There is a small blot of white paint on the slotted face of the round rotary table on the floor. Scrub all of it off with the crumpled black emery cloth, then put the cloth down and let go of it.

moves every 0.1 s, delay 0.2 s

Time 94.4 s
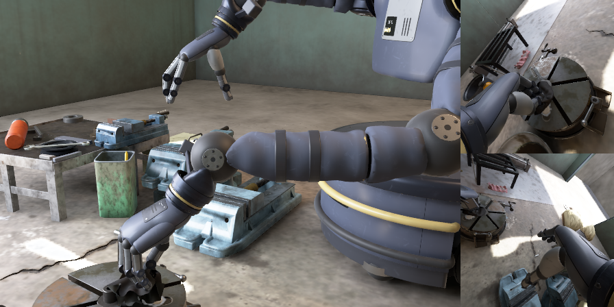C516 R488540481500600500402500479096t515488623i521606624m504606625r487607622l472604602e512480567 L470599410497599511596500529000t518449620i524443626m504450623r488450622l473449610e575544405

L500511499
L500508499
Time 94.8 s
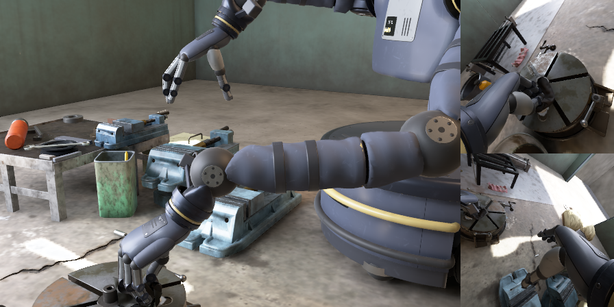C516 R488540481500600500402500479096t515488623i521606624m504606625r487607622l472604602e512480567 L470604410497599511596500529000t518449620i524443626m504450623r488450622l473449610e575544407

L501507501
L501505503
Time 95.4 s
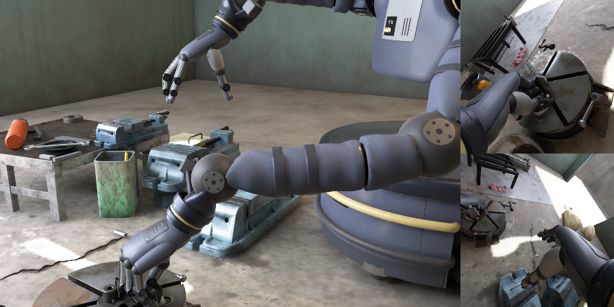C516 R488540481500600500402500479096t515488623i521606624m504606625r487607622l472604602e512480567 L470606411496599511596501529000t518449620i524443626m504450623r488451622l473449610e575545408

L501502494
L499502498
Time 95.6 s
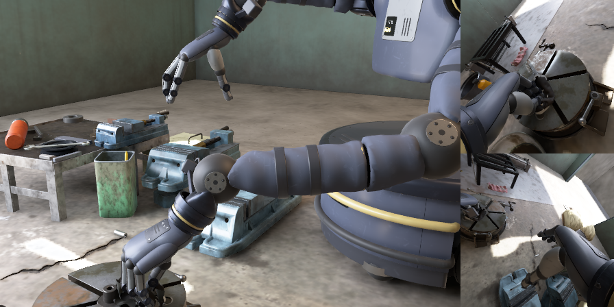C516 R488540481500600500402500479096t515488623i521606624m504606625r487607622l472604602e512480567 L471606410496599511596501529000t518449620i524443626m504450623r488451622l473449610e575545407

L497501502
L499495503
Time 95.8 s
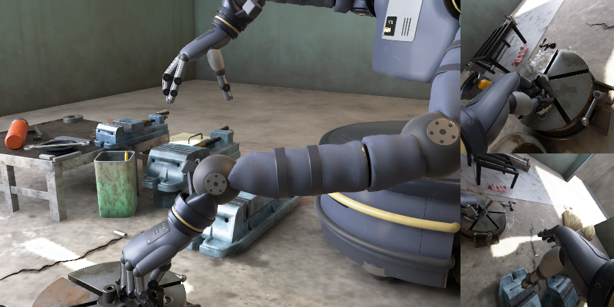C516 R488540481500600500402500479096t515488623i521606624m504606625r487607622l472604602e512480567 L471606409496599511596501529000t518449620i524443626m504450623r488451622l473449610e575545407

L502489502
L505490501
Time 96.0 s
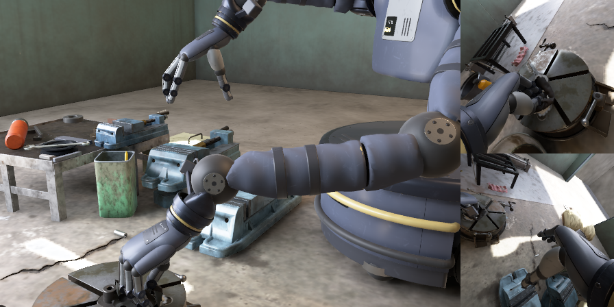C516 R488540481500600500402500479096t515488623i521606624m504606625r487607622l472604602e512480567 L470605410497599510596500529000t518449620i524443626m504450623r488451622l473449610e575545407

L507497502e507499493
L506505501
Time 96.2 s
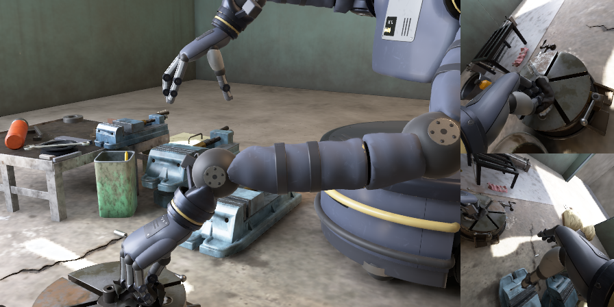C516 R488540481500600500402500479096t515488623i521606624m504606625r487607622l472604602e512480567 L471602410496599510596500529000t518449620i524443626m504450623r488451622l473449610e576545406

L503508501
L501508500
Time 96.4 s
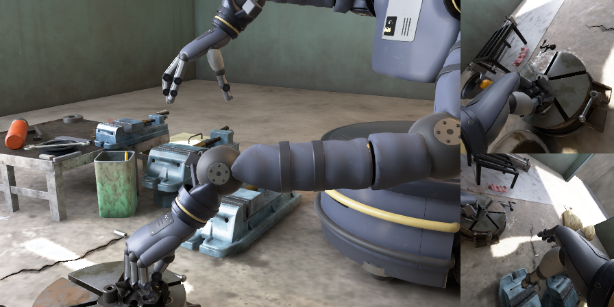C516 R488540481500600500402500479096t515488623i521606624m504606625r487607622l472604602e512480567 L473603410496599510596500529000t518449620i524443626m504450623r488451622l473449610e577545405

L500506501
L500504503
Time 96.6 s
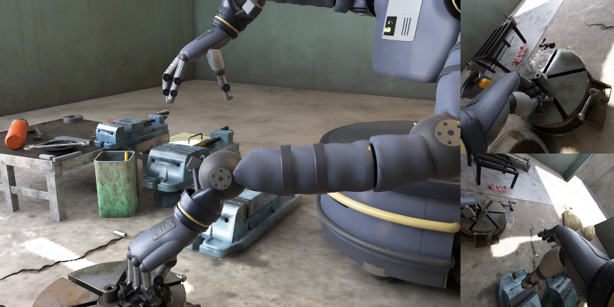C516 R488540481500600500402500479096t515488623i521606624m504606625r487607622l472604602e512480567 L473605410497599511596500529000t518449620i524443626m504450623r488451622l473449610e577545405

L501502505
L503502502
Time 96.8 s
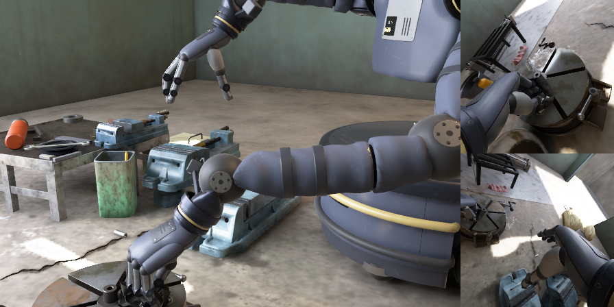C516 R488540481500600500402500479096t515488623i521606624m504606625r487607622l472604602e512480567 L473606410496599511596500529000t518449620i524443626m504450623r488451622l473449610e577545406

L504502498
L503502494
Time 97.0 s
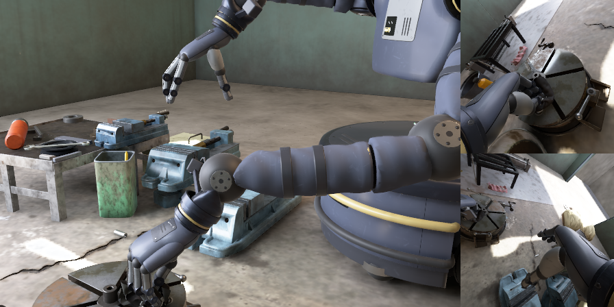C516 R488540481500600500402500479096t515488623i521606624m504606625r487607622l472604602e512480567 L473606411496599511596501529000t518449620i524443626m504450623r488451622l473449610e578546406

L501502494
L499502497
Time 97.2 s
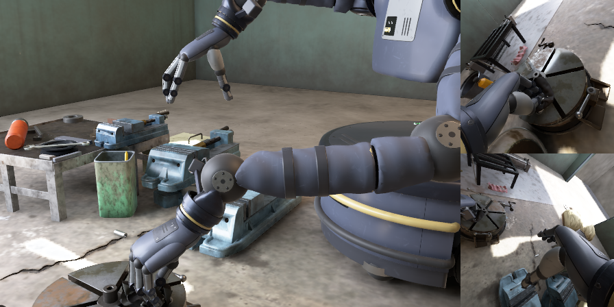C516 R488540481500600500402500479096t515488623i521606624m504606625r487607622l472604602e512480567 L474606410496599511596501529000t518449620i524443626m504450623r488451622l473449610e578546405

L498501501
L499495503
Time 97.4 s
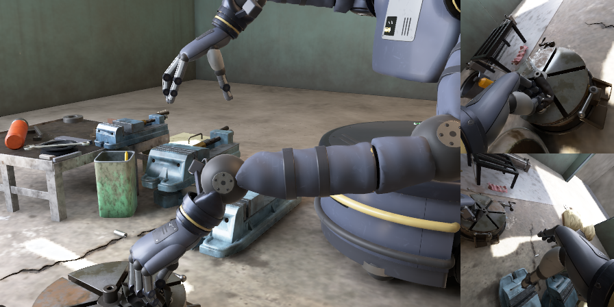C516 R488540481500600500402500479096t515488623i521606624m504606625r487607622l472604602e512480567 L473606409496599511596500529000t518449620i524443626m504450623r488451622l473449610e578545405

L501489502
L505490501
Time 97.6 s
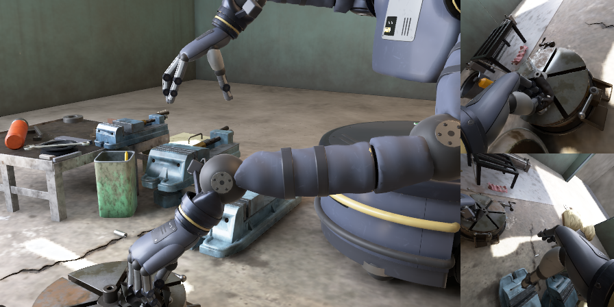C516 R488540481500600500402500479096t515488623i521606624m504606625r487607622l472604602e512480567 L473605410497599511596500529000t518448620i524443626m504450623r488451622l473449610e578545405

L507497501t502480488i495522490m500504498
L506504500t500487493i495518493m500501499
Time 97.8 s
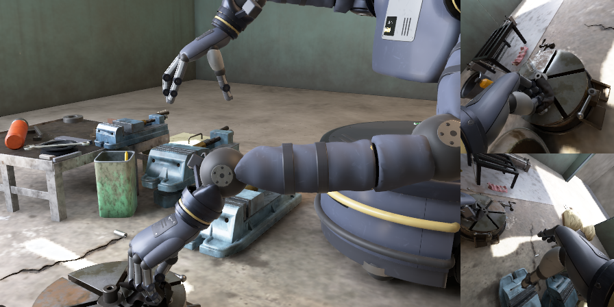C516 R488540481500600500402500479096t515488623i521606624m504606625r487607622l472604602e512480567 L474602410496599511596500529000t518448620i524443626m504450623r488451622l473449610e579545404

L503508500t499495498i496513496m500499501
L501509500i498514495
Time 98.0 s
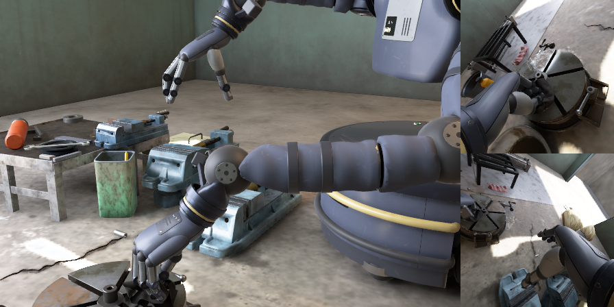C516 R488540481500600500402500479096t515488623i521606624m504606625r487607622l472604602e512480567 L476603411497599511596500529000t517449620i523442626m504450622r488451622l473449610e580546404

L500507501
L500503503r500501500l500501500
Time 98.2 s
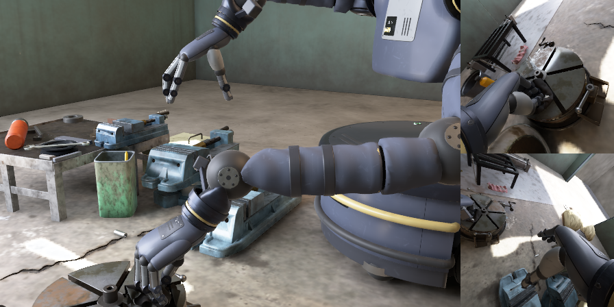C516 R488540481500600500402500479096t515488623i521606624m504606625r487607622l472604602e512480567 L476605411497599511596500529000t517449620i522442627m504450623r488451622l473449610e580546404

L500503505t500492497i498515495m500501500
L501503502t500489494i497517493m500501499
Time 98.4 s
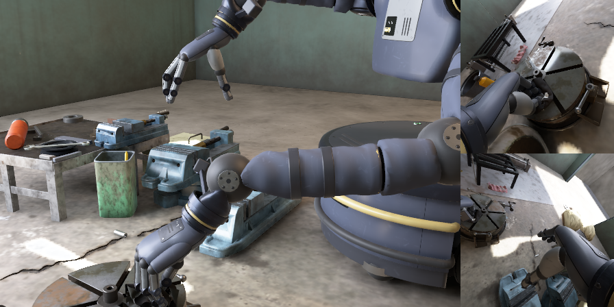C516 R488540481500600500402500479096t515488623i521606624m504606625r487607622l472604602e512480567 L476605411496599511596501529000t518449620i523442627m504450623r488451622l473449610e580546405

L503503498t501485492i497519492m500502499
L503503497t501482490i498522491m500503498
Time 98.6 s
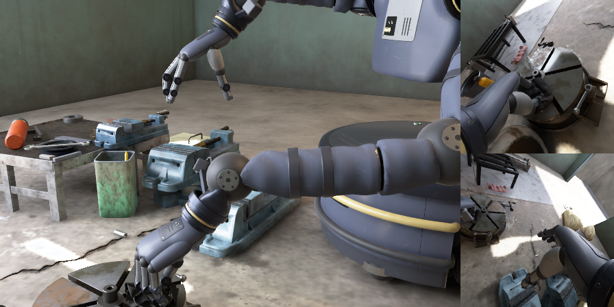C516 R488540481500600500402500479096t515488623i521606624m504606625r487607622l472604602e512480567 L476605412496599511596501529000t517449621i522442627m504450623r488451622l473449610e580547405

Lt503479488i498524490m501504498
Lt504476486i501526488m501505498
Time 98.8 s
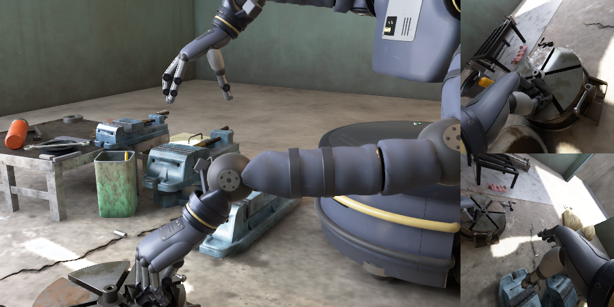C516 R488540481500600500402500479096t515488623i521606624m504606625r487607622l472604602e512480567 L476605411496599511596501529000t515449620i519442627m504450623r488452622l473450610e581547405

hold
hold
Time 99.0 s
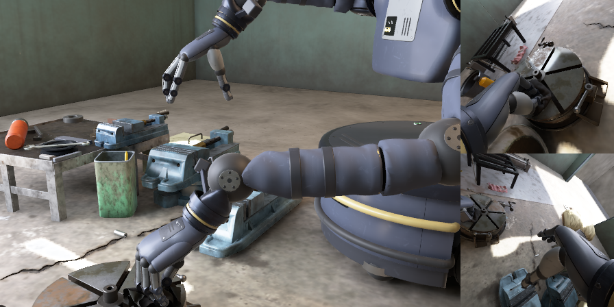C516 R488540481500600500402500479096t515488623i521606624m504606625r487607622l472604602e512480567 L476605411496599511596501529000t517448620i521442627m504450623r488452622l473450610e581547404

hold
hold
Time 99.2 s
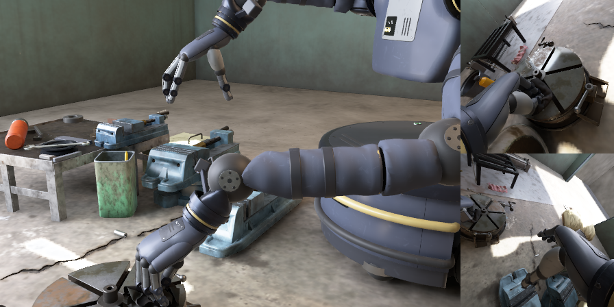C516 R488540481500600500402500479096t515488623i521606624m504606625r487607622l472604602e512480567 L476605411496599511596501529000t517448620i521441627m504450623r488452622l473450610e581547404

Lt503477485i499527488
hold
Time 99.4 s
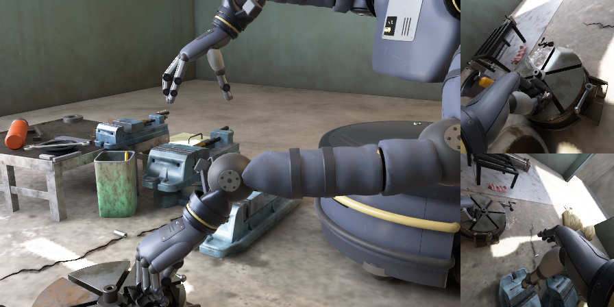C516 R488540481500600500402500479096t515488623i521606624m504606625r487607622l472604602e512480567 L476605411496599511596501529000t517448620i520441627m504450623r488452622l473450610e581547404

hold
hold
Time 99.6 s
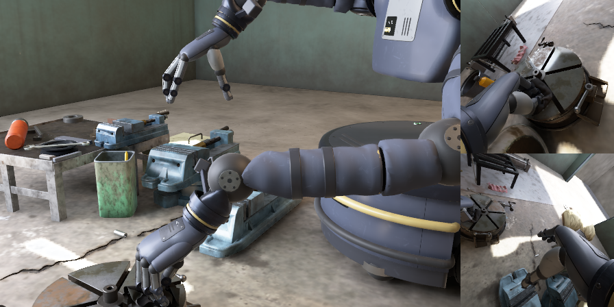C516 R488540481500600500402500479096t515488623i521606624m504606625r487607622l472604602e512480567 L476605411496599511596501529000t517448620i521441627m504450623r488452622l473450610e581547404

hold
hold
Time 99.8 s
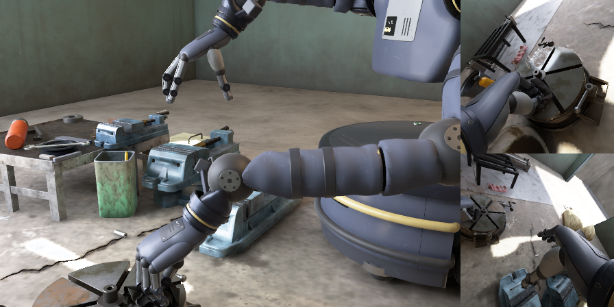C516 R488540481500600500402500479096t515488623i521606624m504606625r487607622l472604602e512480567 L476605411496599511596501529000t517448620i521441627m504450623r488452622l473450610e581547404

hold
hold
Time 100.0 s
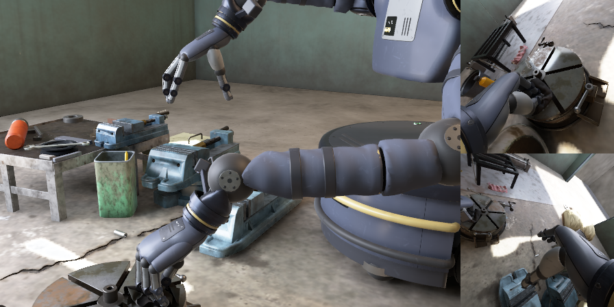C516 R488540481500600500402500479096t515488623i521606624m504606625r487607622l472604602e512480567 L476605411496599511596501529000t517448620i521441627m504450623r488452622l473450610e581547404

hold
hold
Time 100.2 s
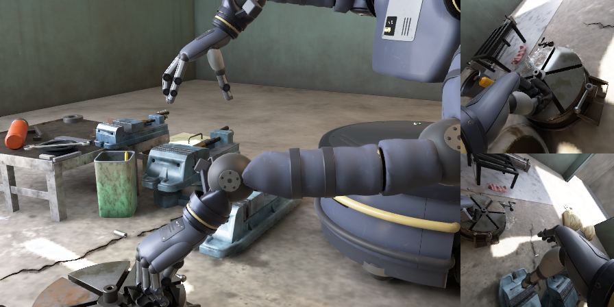C516 R488540481500600500402500479096t515488623i521606624m504606625r487607622l472604602e512480567 L476605411496599511596501529000t517448620i521441627m504450623r488452622l473450610e581547404

hold
hold
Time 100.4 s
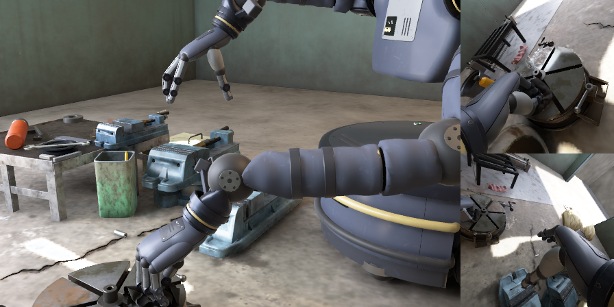C516 R488540481500600500402500479096t515488623i521606624m504606625r487607622l472604602e512480567 L476605411496599511596501529000t517448620i521441627m504450623r488452622l473450610e581547404

hold
hold
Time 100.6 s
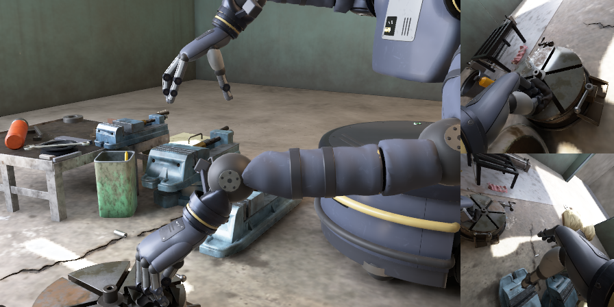C516 R488540481500600500402500479096t515488623i521606624m504606625r487607622l472604602e512480567 L476605411496599511596501529000t517448620i521441627m504450623r488452622l473450610e581547404

hold
hold
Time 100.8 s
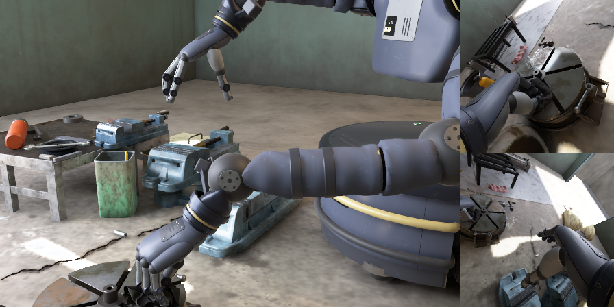C516 R488540481500600500402500479096t515488623i521606624m504606625r487607622l472604602e512480567 L476605411496599511596501529000t517448620i521441627m504450623r488452622l473450610e581547404

hold
L502503499
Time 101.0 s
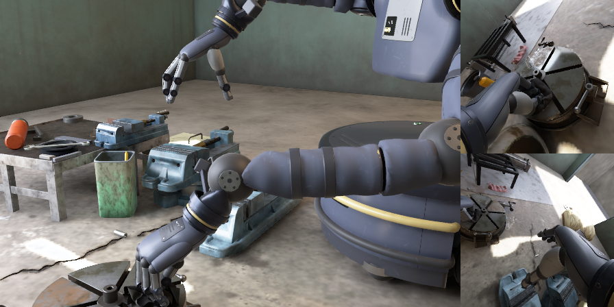C516 R488540481500600500402500479096t515488623i521606624m504606625r487607622l472604602e512480567 L476605411496599511596501529000t517448620i521441627m504450623r488452622l473450610e581547404

L502503497
L502503495
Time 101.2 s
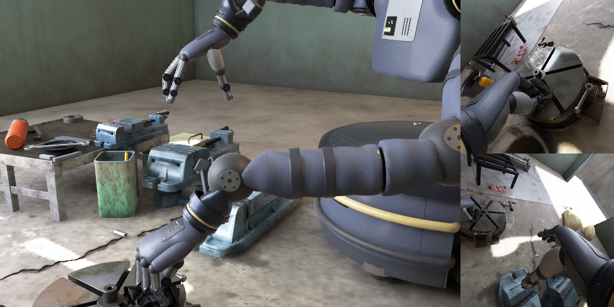C516 R488540481500600500402500479096t515488623i521606624m504606625r487607622l472604602e512480567 L476605411496599511596501529000t517448620i521441627m504450623r488452622l473450610e581547404

L500503498
L498503502
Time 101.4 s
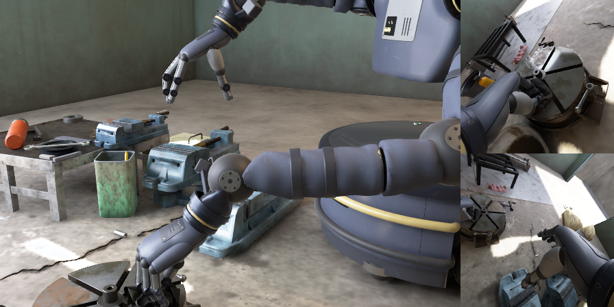C516 R488540481500600500402500479096t515488623i521606624m504606625r487607622l472604602e512480567 L476605410496599511596501529000t517448620i521441627m504450623r488452622l473450610e581546404

L494503503
L490503501
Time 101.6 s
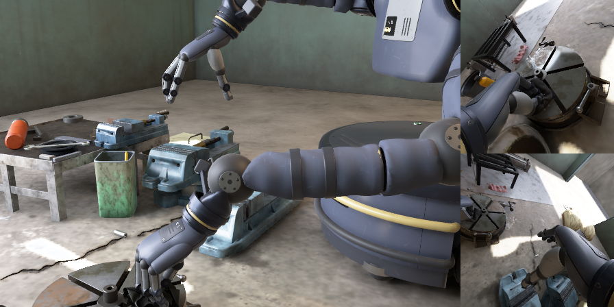C516 R488540481500600500402500479096t515488623i521606624m504606625r487607622l472604602e512480567 L476605410496599511596501529000t517448620i521442627m504450623r488452622l473450610e580546404

L487503498
L489503497
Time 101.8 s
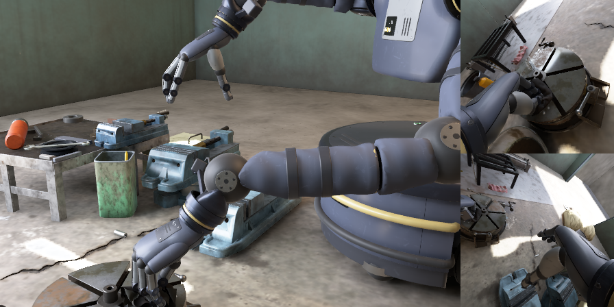C516 R488540481500600500402500479096t515488623i521606624m504606625r487607622l472604602e512480567 L473605410496599511596501529000t517448620i521442627m504450623r488452622l473450610e578546406

L499503497
L510503498
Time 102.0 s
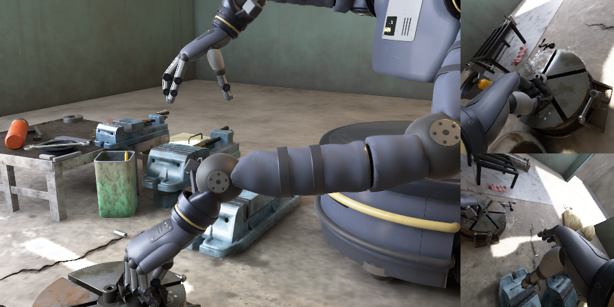C516 R488540481500600500402500479096t515488623i521606624m504606625r487607622l472604602e512480567 L471605410496599511596500529000t517448620i521442627m504450623r488452622l473450610e575545407

L515503499
L514503500
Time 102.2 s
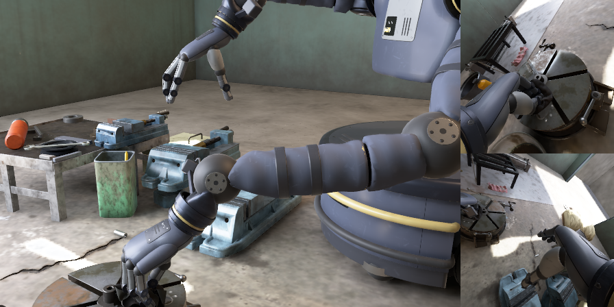C516 R488540481500600500402500479096t515488623i521606624m504606625r487607622l472604602e512480567 L472605410496599511596501529000t517448620i521441627m504450623r488452622l473450610e577545406

L504503500
L493503499
